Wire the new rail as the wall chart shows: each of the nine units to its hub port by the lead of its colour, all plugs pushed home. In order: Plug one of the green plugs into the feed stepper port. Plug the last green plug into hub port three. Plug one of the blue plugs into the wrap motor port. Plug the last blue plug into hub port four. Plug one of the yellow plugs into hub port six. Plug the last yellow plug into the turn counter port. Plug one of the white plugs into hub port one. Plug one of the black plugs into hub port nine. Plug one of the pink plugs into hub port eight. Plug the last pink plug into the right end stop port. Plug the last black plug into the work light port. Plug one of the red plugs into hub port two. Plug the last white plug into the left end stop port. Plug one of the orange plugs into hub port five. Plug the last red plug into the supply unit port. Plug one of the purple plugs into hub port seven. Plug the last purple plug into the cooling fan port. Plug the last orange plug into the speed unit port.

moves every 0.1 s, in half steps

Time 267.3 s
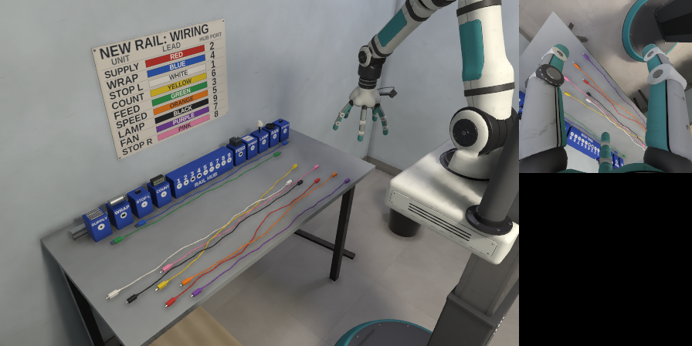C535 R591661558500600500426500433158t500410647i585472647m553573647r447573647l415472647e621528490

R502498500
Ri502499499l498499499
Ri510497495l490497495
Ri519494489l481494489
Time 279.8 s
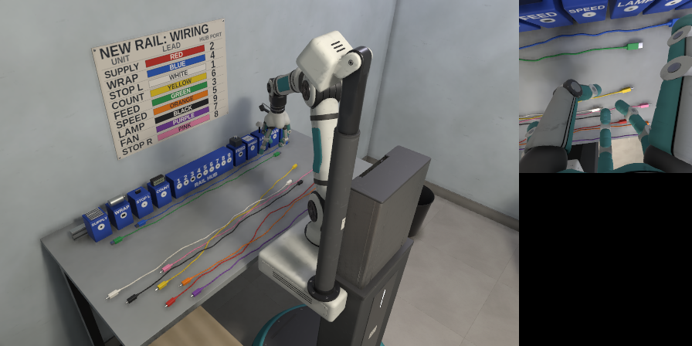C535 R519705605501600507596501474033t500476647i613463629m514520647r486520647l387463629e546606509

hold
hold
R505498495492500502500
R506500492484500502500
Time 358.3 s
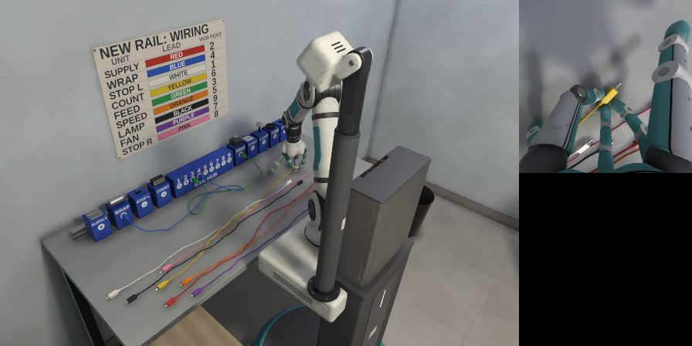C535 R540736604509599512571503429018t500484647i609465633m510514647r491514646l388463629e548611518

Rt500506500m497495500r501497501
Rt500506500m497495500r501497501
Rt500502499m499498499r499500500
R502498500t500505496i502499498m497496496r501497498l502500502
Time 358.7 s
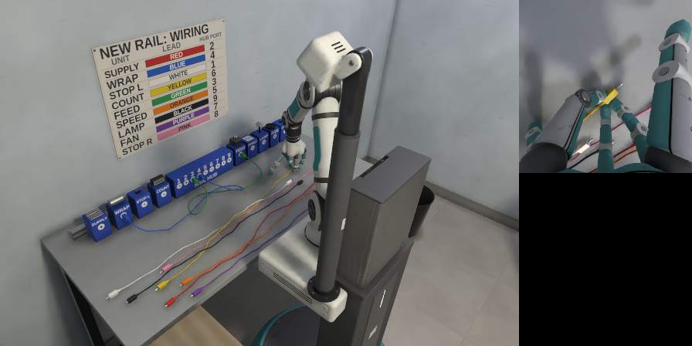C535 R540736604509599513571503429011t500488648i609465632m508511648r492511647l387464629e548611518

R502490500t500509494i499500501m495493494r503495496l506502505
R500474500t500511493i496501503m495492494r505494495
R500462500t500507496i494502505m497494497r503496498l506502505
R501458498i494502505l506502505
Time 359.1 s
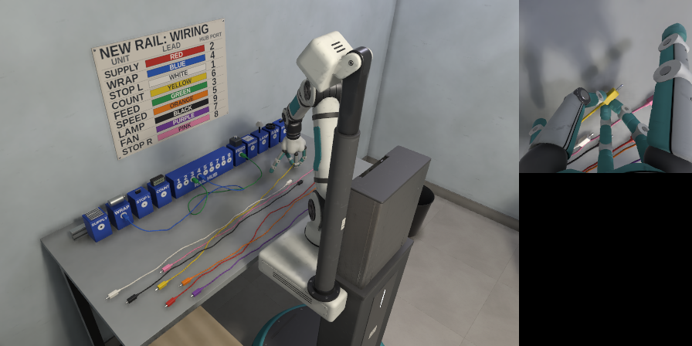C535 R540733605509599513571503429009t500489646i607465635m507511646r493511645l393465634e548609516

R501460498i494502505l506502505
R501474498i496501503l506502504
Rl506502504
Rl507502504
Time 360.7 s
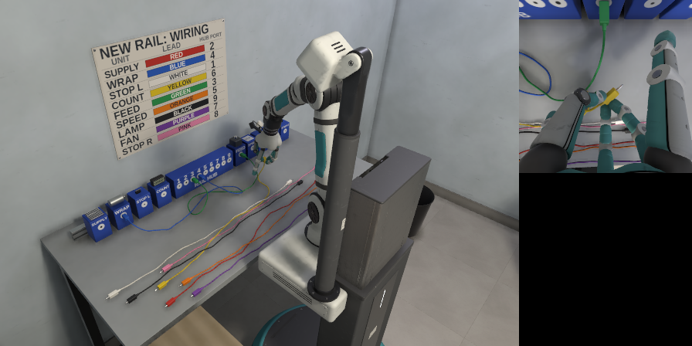C535 R504717586486597517598516491009t500489647i600467640m507511647r493511646l411471645e547602495

R399504449513444511500t500510494
R399508450517444510500
R405510455517448510500
R410512462517452510500
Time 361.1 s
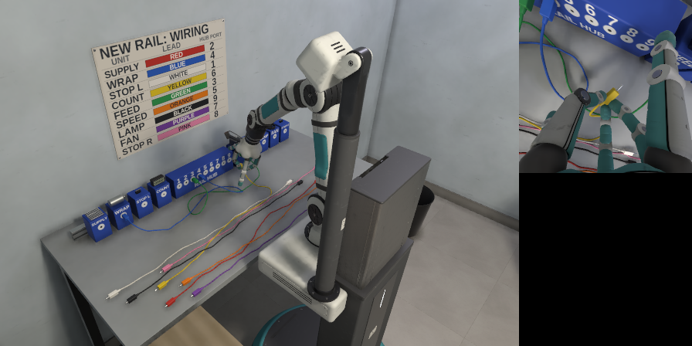C535 R484718576474594520593520529009t500489646i600467640m507511647r493511646l411471645e544601492

R421514472515460509500
R432516482512468507500
R447518494510478506500
R464516505507488504500
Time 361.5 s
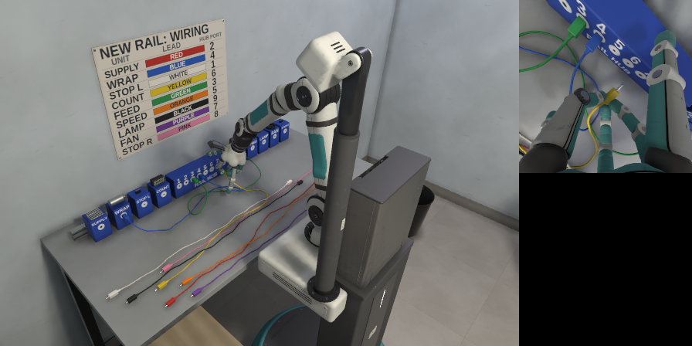C535 R466722571463590521580519557009t500489646i600467640m507511647r493511646l411471645e539603495

R484510504t500508496m496492496r503495497
Rt500507496i499501500m496494496
R502498500
Rr502496498
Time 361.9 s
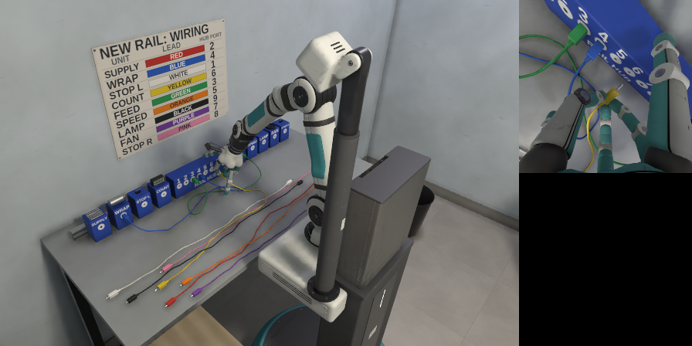C535 R463723571462590522578519559009t500489647i599468641m507511647r493511646l411471645e538603496

Ri495501503
Ri493502504
R504498499
R504498501
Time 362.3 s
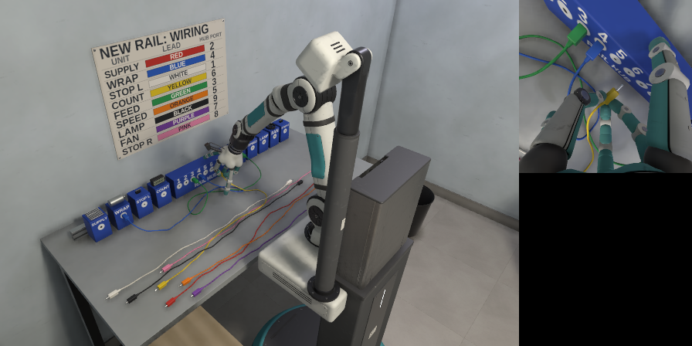C535 R463723571461590521578519559010t500489647i593470644m507512647r492511646l411471645e538603496

hold
Ri498501501
hold
hold
R495500505498498500500t500506497m497494497r502497498l499500500
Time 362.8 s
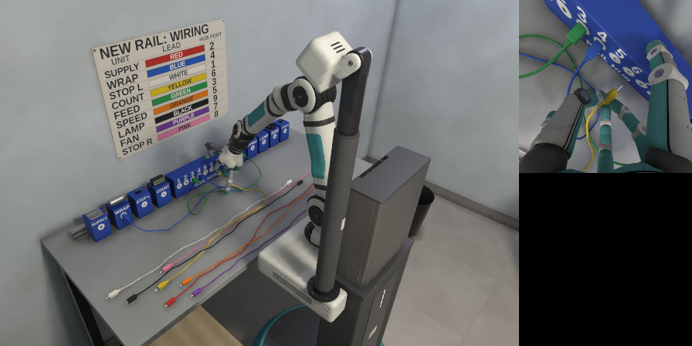C535 R464723572461590521578519559010t500489647i591471645m507512647r492511646l411471645e538603496

R490502511t500504498i502499499m498495498r501498499l497499498
R489504513i505498497m498496498l494498497
R492506508t500504498i507498496l492497496
R495510505i507498496l493498496
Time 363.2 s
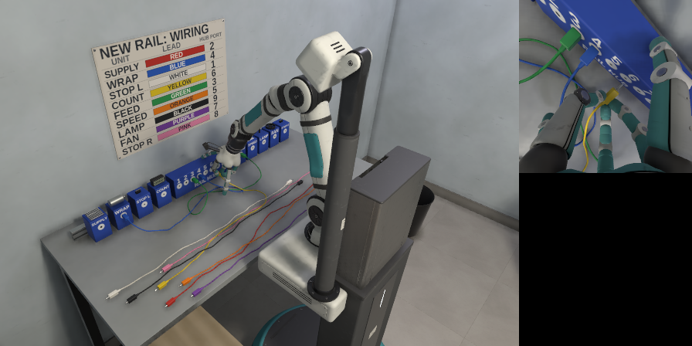C535 R461725574461590520578520560010t500488647i595469643m508512647r492511646l405469642e535605499

R499512502i506498496r501498499l495498497
Rt500504498l496499497
Ri504499498
Rt500503498i503499498r500499499l497499498
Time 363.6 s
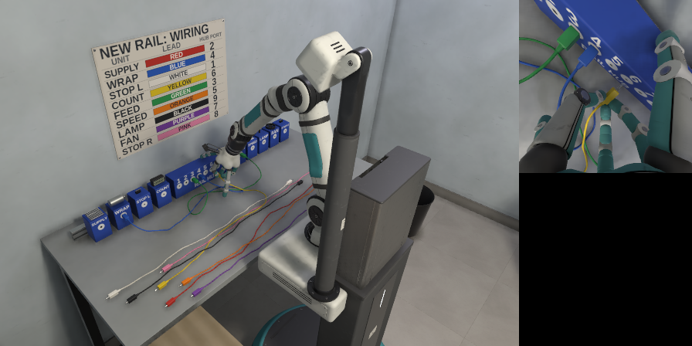C535 R461727574461590520578520560010t500488647i602467638m508512647r492511646l399467639e535605500

Ri502499498m498497498l497499498
R502500501i502499498
R497502505500500502500r500499500l498499499
R492502510l498499499
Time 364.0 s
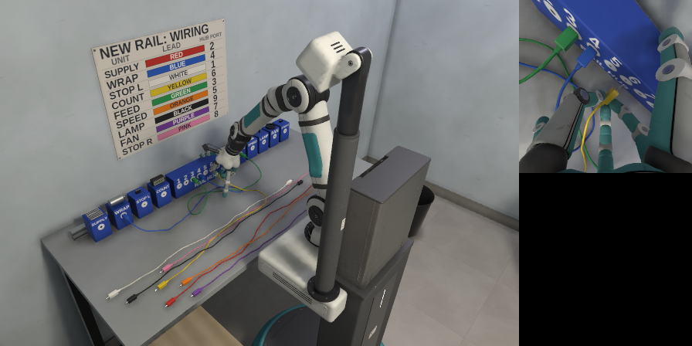C535 R460727575461590520578520560011t500488647i604466636m507512647r492512646l396466636e534606501

R490500511
R492496508i501500499l498500498
R497492505500500498500t500503499m499497499l497499497
R501490504497500497500
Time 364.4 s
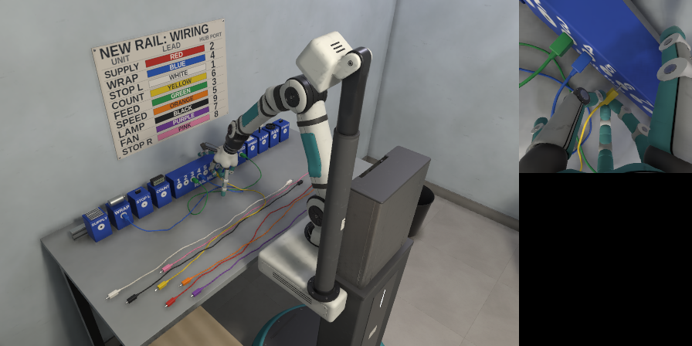C535 R458726576462590520578520560011t500488647i604466636m507512647r492511646l394465635e533606502

R501488504497498497500l501500500
R501488504495500497500
R501488506495500497500
R501488506497500497500r501499499
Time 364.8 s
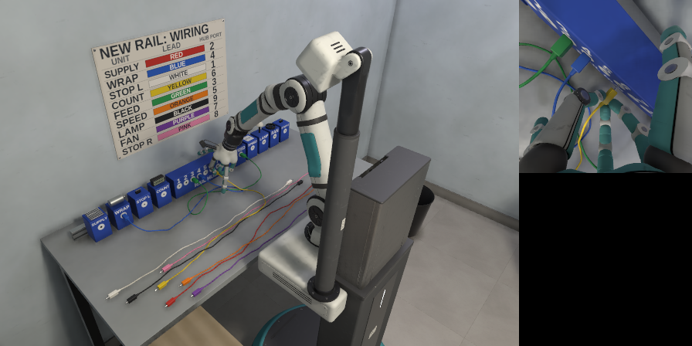C535 R458725577464592516578520559011t500488647i605466635m507512647r491512646l395466635e533607503

Rl499500500
R500496500500500500500
hold
hold
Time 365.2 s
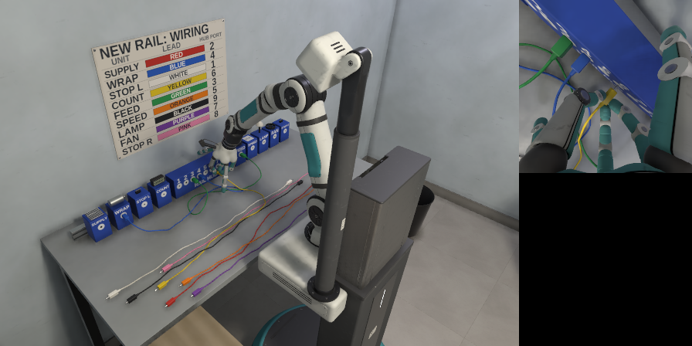C535 R458724577465592516578519559011t500488647i605466635m507512647r491512646l394466635e532607503

Rt500505497i501499500m498495497r503497498
R500498502t500513492i499500501m494489493r507491494l502500501
Rt500521486i495501503m489483488r511485490l504501503
R499498504t500524482i494502504m487480484r513482486l506502504
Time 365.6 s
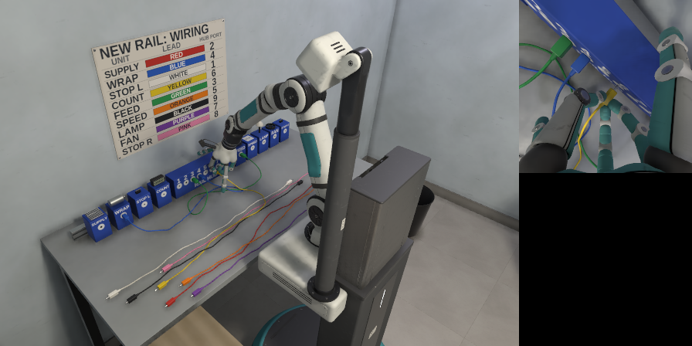C535 R458724577465592516578519559008t500489646i602467637m506511646r492511645l397466637e532607503

R496496507t500524483i494502504l506502504
R494496510i494502504m488481485l506502504
R492498510i493502504l507502504
R492498510i493502504l507502504
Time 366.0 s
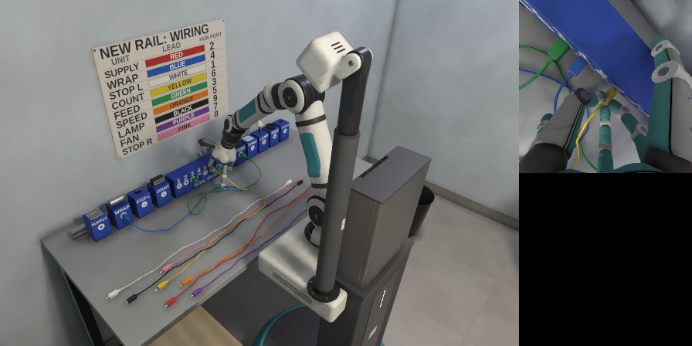C535 R457724578465592516578519559008t500490646i596468641m505511646r492510645l403468641e531607504

R492496510i494502503l506502503
R491496513i495502503l505502503
R487498515
R488498517
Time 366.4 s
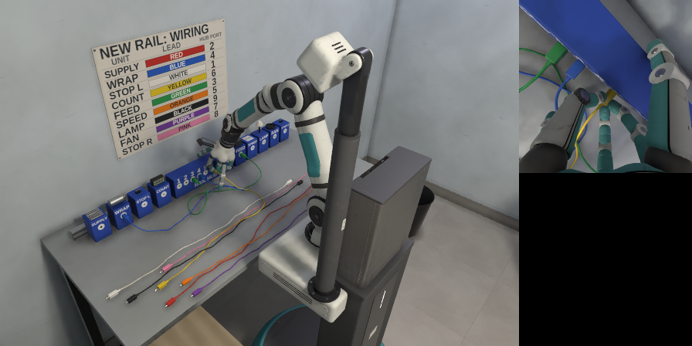C535 R456724579465593515578519560008t500490646i591470644m504511646r491510646l409471645e531608505

R489498515
hold
hold
R500500502500500500500
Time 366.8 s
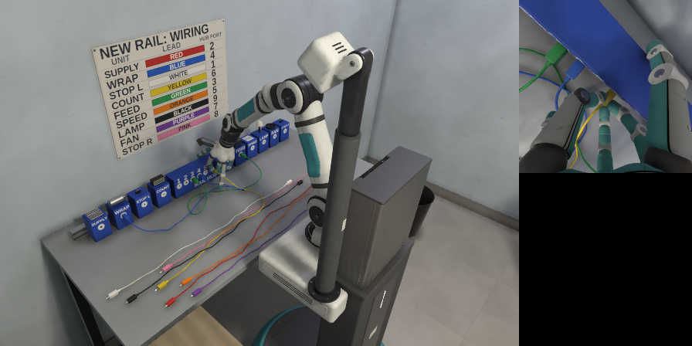C535 R456724579466593515578519560008t500490646i591471645m504512646r490510646l410471645e530608506

hold
hold
hold
R502498500500500500500
hold
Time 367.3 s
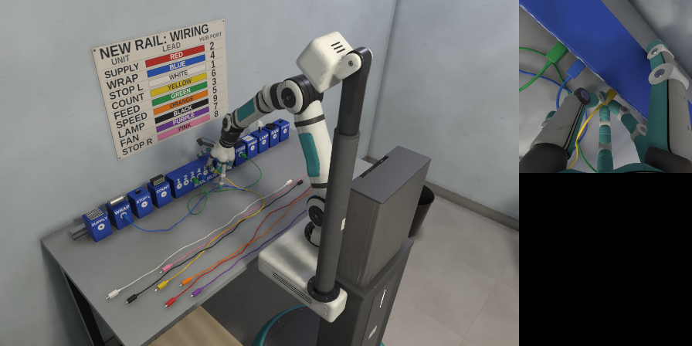C535 R456724579466593515578519560008t500490646i591471644m505511646r491510645l410471645e531608505

hold
hold
R502498500
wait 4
R499498502t500521485i499500500m490482487r512484488l499500499
R494498510502500501500t500511492i508497495m496489493r507491494l490497494
R491498513503502503500t500497498i517494488m503500498r501501499l482494489
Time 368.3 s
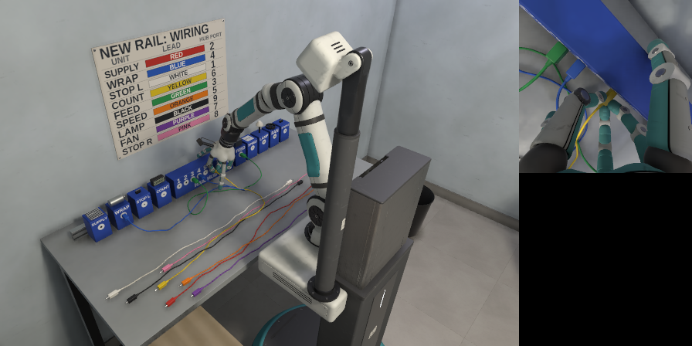C535 R456724579466593514578519560009t500490646i593470643m505511646r491510646l408470644e530608505

R491498513t500492501m506504501r498505501l483494489
R492498510502500501500t500491501i512496491m508504501r499505501l488496491
Rt500493502i507498495m506504502r500503500
Rt500498501i505498496m507503502r500501500l496499496
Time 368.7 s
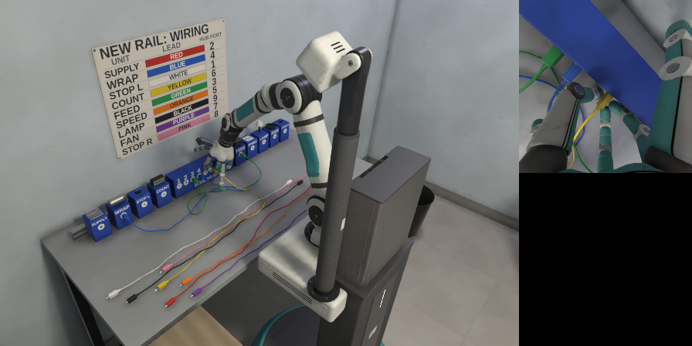C535 R455724581465592516578519560020t500480646i610464631m506514645r489515647l390464632e530608506

Rm508503502l497499497
R500496502t500501500m509503503l497499497
R502490501m510503503
R506482499t500498500m512505503r499501500
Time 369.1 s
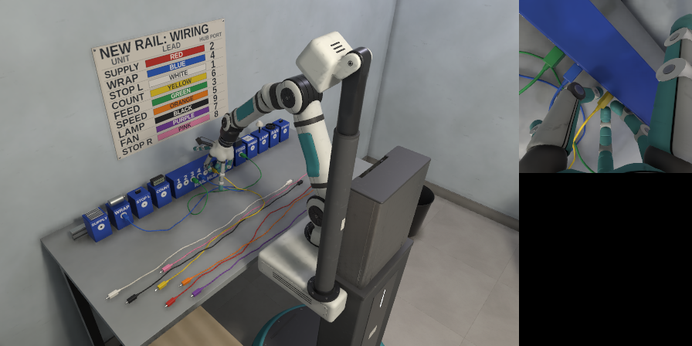C535 R455724580465592516578519559022t500481647i613463629m508515646r489516647l389464631e530608505

R507472496m512505502
R509464485502496500500t500497500m511504502r498502500
R506462468501490498500m510504501
R501466446503484495500m504502500
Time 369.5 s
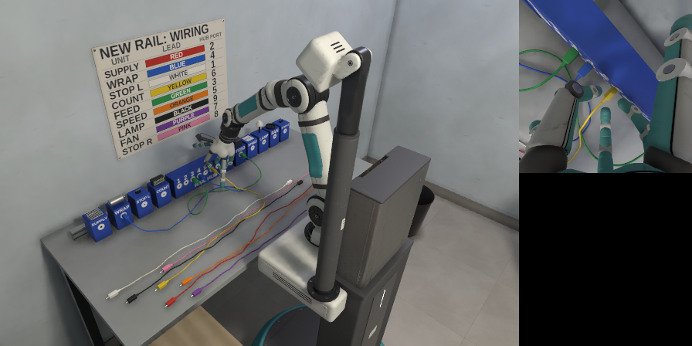C535 R456717577465592515576518562032t500478647i613463629m519520648r487518647l389464631e534605500

R494474423504474493500t500499500m496499499
R487482404506466490500m493498499
R479488390507460488500
R477492380507456488500
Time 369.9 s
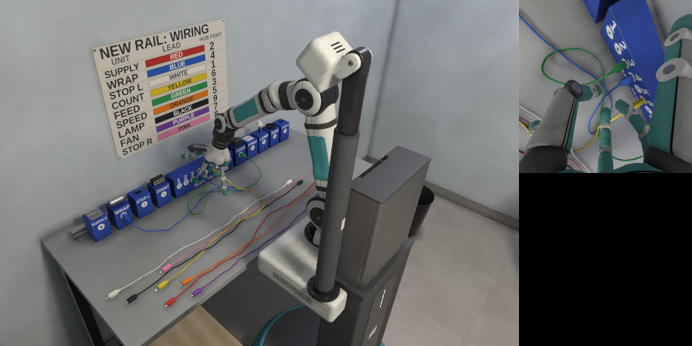C535 R453713556468594512560510580031t500477647i613463629m515520647r487518647l389464631e538602490

R474496379507452488500m499499500
R474498379505452488500
R472502377505452488500
R472504377503452489500
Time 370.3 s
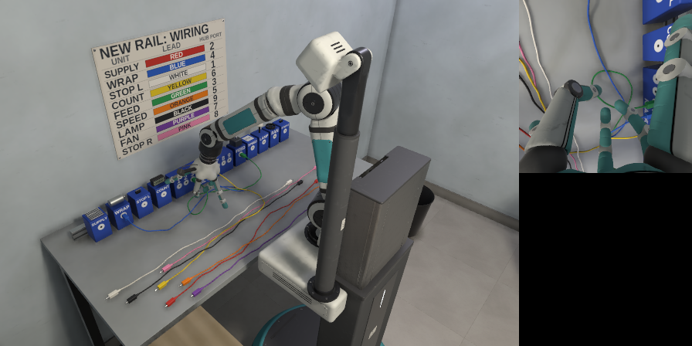C535 R446713525475596507523499597030t500477647i613463629m514519647r487518647l389464631e541600483

R472504377502450491500
R472506377502450491500
R470508378502450491500
R468510378502450493500
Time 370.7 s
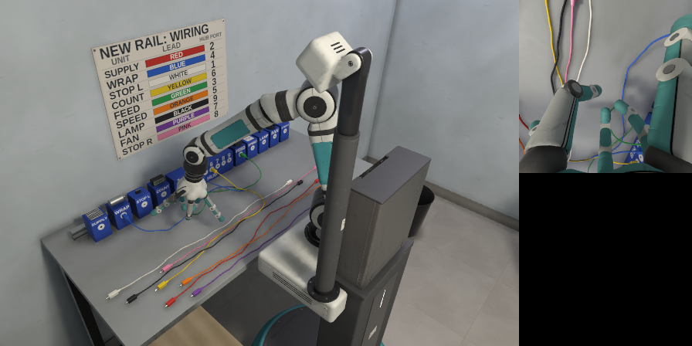C535 R440715498480598502485495599030t500477647i613463629m514519647r487518647l389464631e538601479

R468512378501450494500
R470514378499450494500
R471514380499450494500
R472518383499452496500
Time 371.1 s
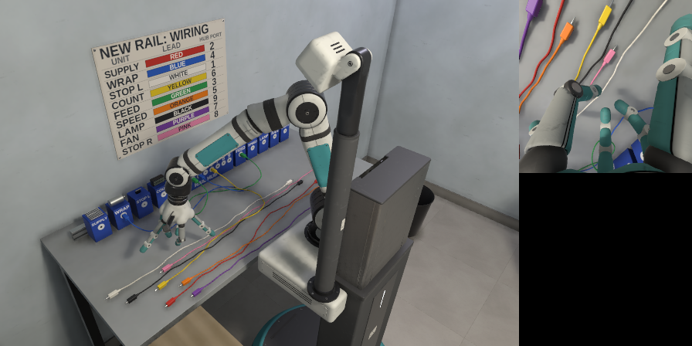C535 R433718471485599497449496586030t500477647i613463629m514519647r487518647l389464631e530602475

R472520394497456497500
R475522407497462497500
R479522423498468499500
R484524442496476501500
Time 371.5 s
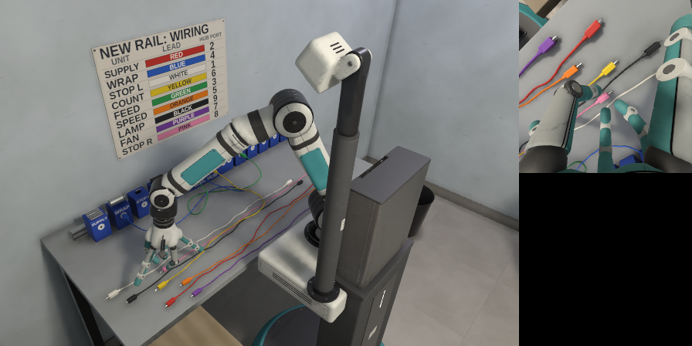C535 R428724452489599492428497569030t500477647i613463629m514519647r487518647l389464631e521606470

R491524463496484501500
R497520480498490500500
R500510492
hold
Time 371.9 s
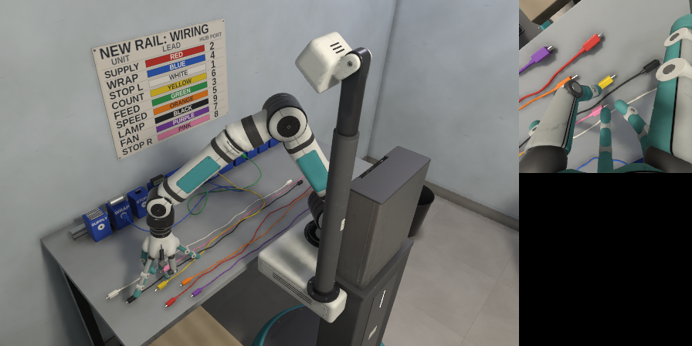C535 R427727447490599491424498564030t500477647i613463629m514519647r487518647l389464631e517608468

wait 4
R500498502
hold
R502498501
hold
hold
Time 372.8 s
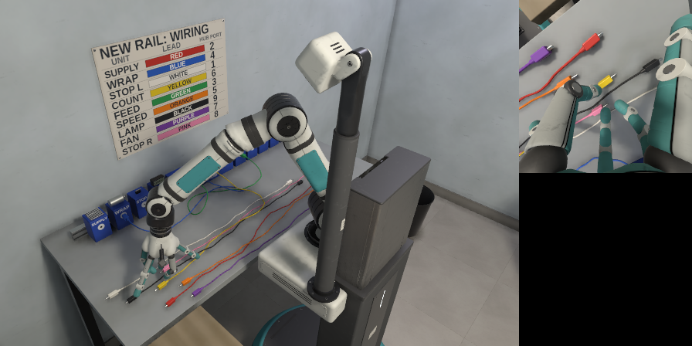C535 R427727448490599491424498564030t500477647i613463629m514519647r487518647l389464631e517608468

R503514489500496498500t500504500m498497500r502497500
R505532480498494499500t500503499m498498499r502498499l499500499
R504536485498496499500t500507497i498501502m496495497r504495497l501500501
R502530493t500501500i500501500m500499500r500499500l498499498
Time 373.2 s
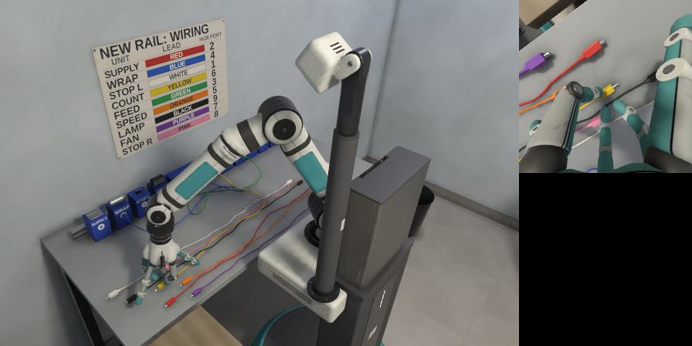C535 R427733445491599489422500562023t500481646i612463630m512516646r489516646l389464631e513610467

R502520500500498500500t500503499m499498499r501498499l499499498
R502512501t500498501i502499498m501501501r499501501l498499498
R502504501t500502501m498498501r501498501
R502502501t500503501m498498501r502498501
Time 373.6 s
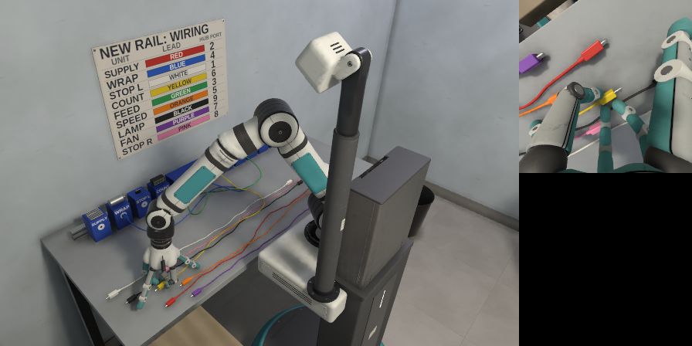C535 R427736445491599489421500561021t500482646i612464630m511515646r489514646l389464631e511611466

Rm497497500r502498501l498500498
R504504499t500505500m497496500r502497501
Rt500505500m497496500r502497501
Rt500503500m497496500r501499501
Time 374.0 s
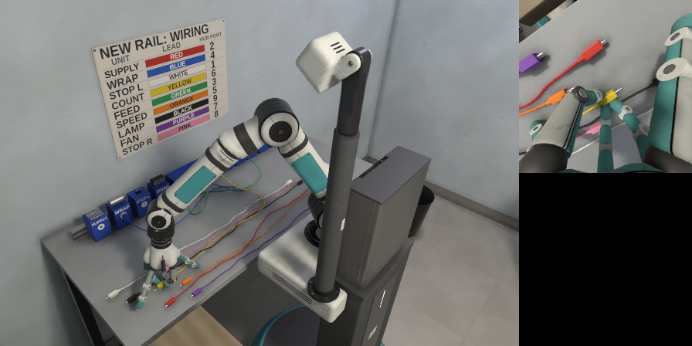C535 R427736445491599490421499562013t500486647i613463629m509512647r492512646l389464631e512611466

Rt500502498m499498498r500499499
Rt500506496i498501502m497496496r502496497l499500499
R504498499t500510494i495502505m496493495r504493495l502501502
R502488500i493503506m495493496r504493496l505502504
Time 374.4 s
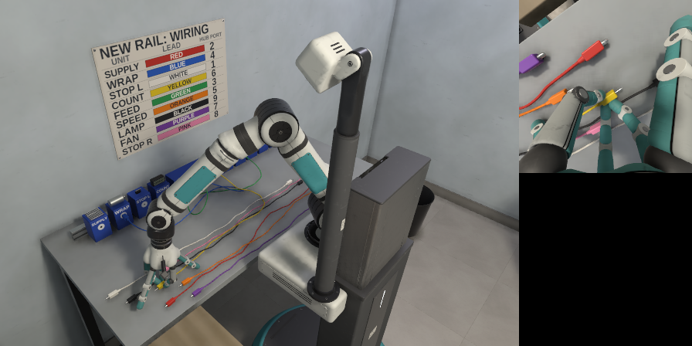C535 R427736445491599490421500562011t500487646i611464631m508511646r492511646l391465633e512611466

R502474500i493502506m496493496l506502505
R502462501t500506497i494502505m498496498r502496498l506502505
R502458501i494502505l506502505
R502460500i494502504l504501503
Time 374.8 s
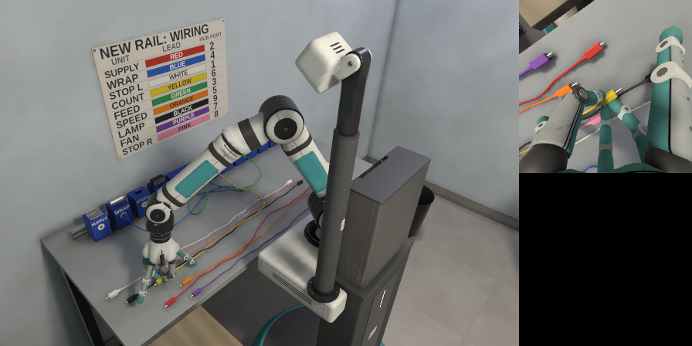C535 R427729445491599489421500562011t500487646i604466637m507511646r492511646l398467638e515609467

R500474500i496501503
hold
Ri497501502
Ri499500500
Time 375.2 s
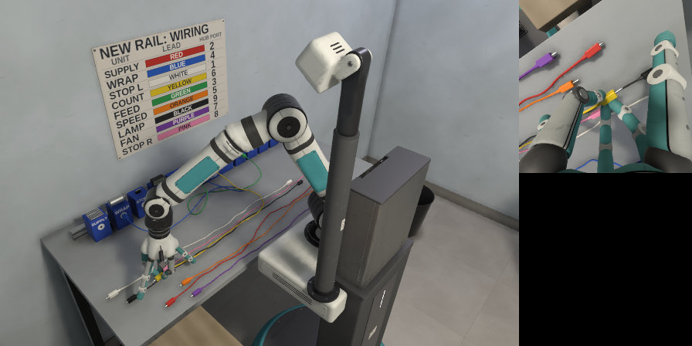C535 R427726445491599489421500562011t500487646i600468640m507511646r492511646l400468640e516608467

R502494500
R494478499500502500500i499500500l501500500
R479460499500506502500i496502502
R454454499502516501500i494502503
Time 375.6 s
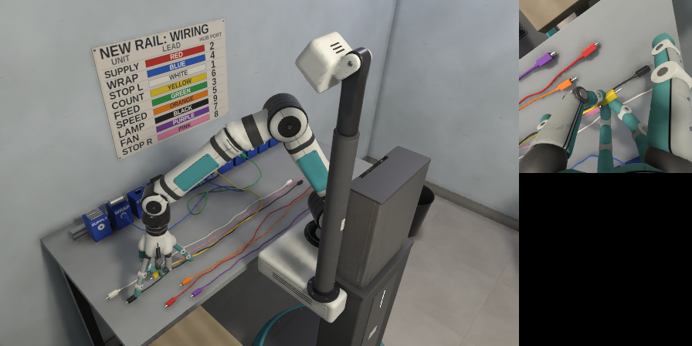C535 R426723444491599490422500563011t500487646i598468641m507511646r492511646l401468640e517608467

R432456500503524503500i494502503r502495497l504501502
R412464509503536505500i495502503l506502503
R400470522504548507500
R409480539502556510500t500507496i497501501m498495497l505502503
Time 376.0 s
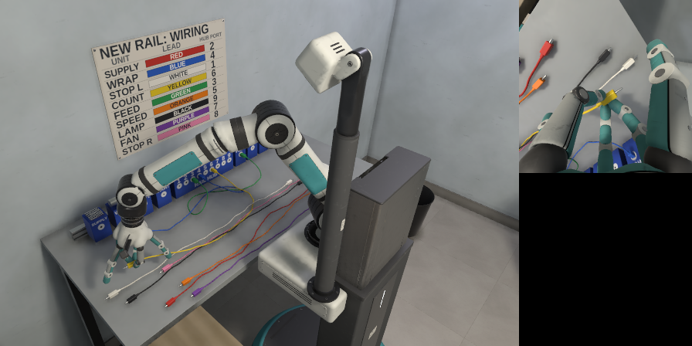C535 R409715446487599494438496579011t500487646i591470644m507511646r492511646l405469642e508613466

R428486552503560512500t500508495m497494497r503494497l505502502
R461490569501562514500t500509495
R489492583500560516500m496493496r504493496
R522494598498558517500t500509495
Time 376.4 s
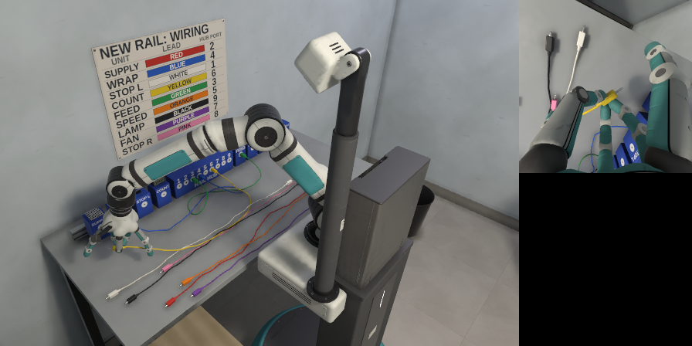C535 R395712462477597505486492599010t500487646i589471645m507511646r492511646l411471645e505615469

R546496606498554517500
R565496608497548515500
R575498605497540513500
R579500604498534511500
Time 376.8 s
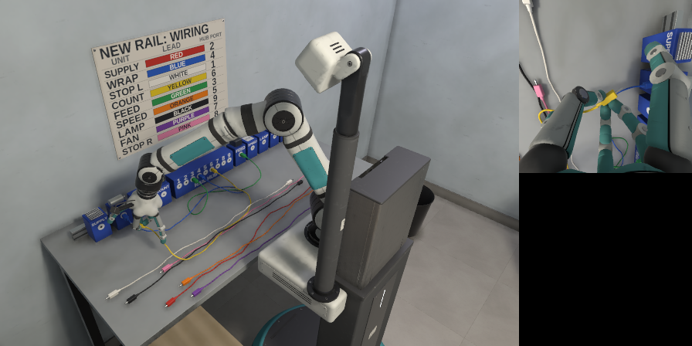C535 R407712486469594512523495597010t500487646i589471645m507511646r492511646l411471645e518607476

R579500602498530509500
R577502603498524509500
R573506606499520506500
R559512605499516504500t500508496m498495497r502494497
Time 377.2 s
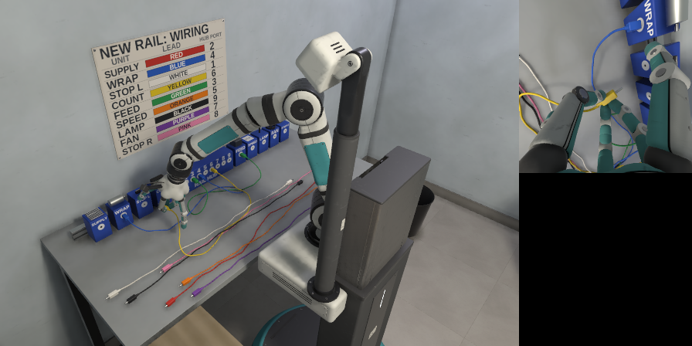C535 R423713509465592517542499591010t500487646i589471645m507511646r492511646l411471645e531602480

R539520600499512504500t500509495m497494496r503494496
R512532584r503493496
R489536566
R478534546502502500500
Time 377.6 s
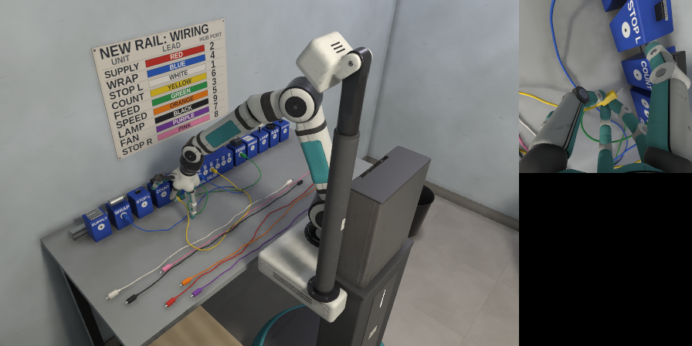C535 R426720528464592518547501588010t500487646i589471645m507511646r492511645l411471645e527604486

R480526529m498494497r503494497
R491512513m497494497
R499502502t499507496m499496498r502496498
R502498500500500502500
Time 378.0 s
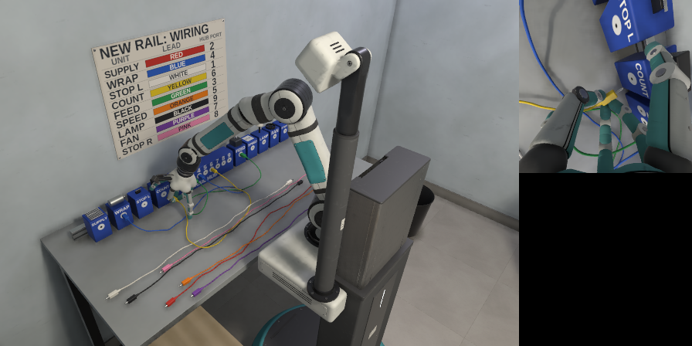C535 R423723532465592519548500588010t500487646i589471645m507511646r492511646l411471645e522606488

Rr502495498
hold
R502498501t499506497m499496498r501496498
R496498507500498500500t499505498i503499499m500497499l498499499
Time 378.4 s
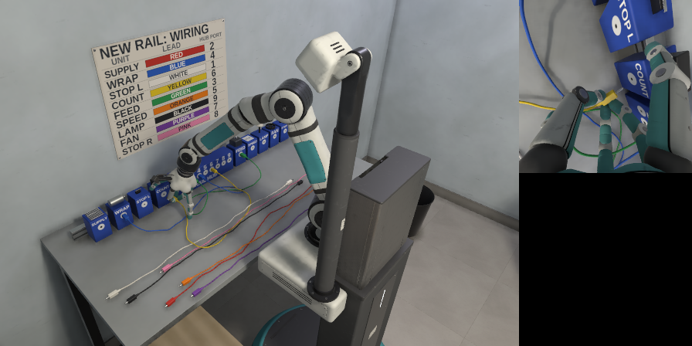C535 R423723532464592519548501588011t500487646i589471645m508511646r492511646l411471645e522606488

R489500513t499504498i505498498m500498499r500497498l495498498
R489502513t499503498i508498496m501498500r500498499l492497496
R492504508498500500500i507498496l492497496
R495508505i507498496l493498496
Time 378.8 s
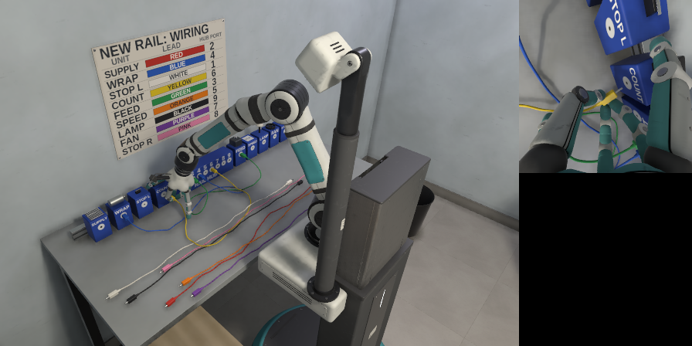C535 R421724534464592518547501588012t500487646i595469642m508512647r492511646l405469642e520608490

R499508504
R500504502i504499498m500498499l496499498
R502500501i503499498l497499498
Rt500503499i503499498l497499498
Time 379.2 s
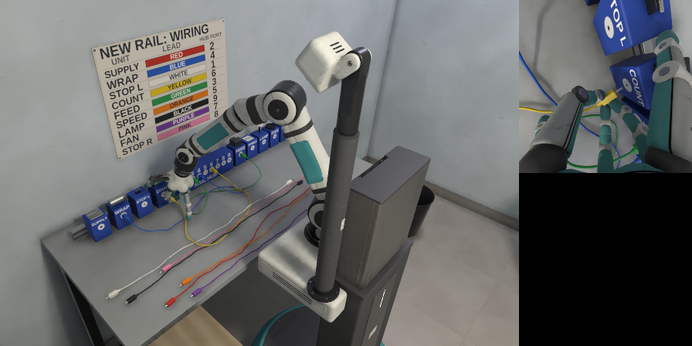C535 R420726535464592517547501588012t500487646i601467639m508511647r492511646l398467638e518609491

Rm501499500
Ri502499498l498499498
R499500504
R495502512502500501500i502499499l498499499
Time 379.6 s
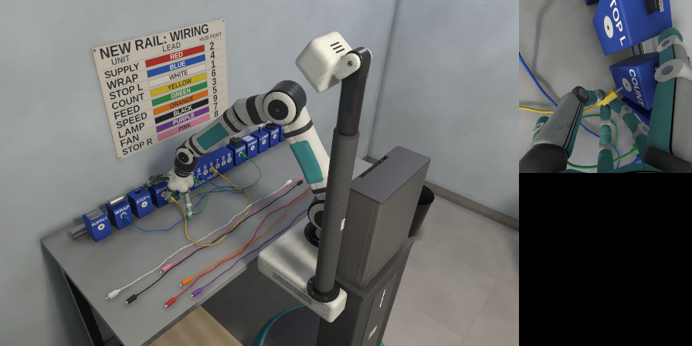C535 R420726535464592517547501588012t500486647i603467637m508512647r492511646l397466637e518609491

R493500512
R492496508
R494494501500504500500i502500498r500498500l498499498
R497492497500508500500
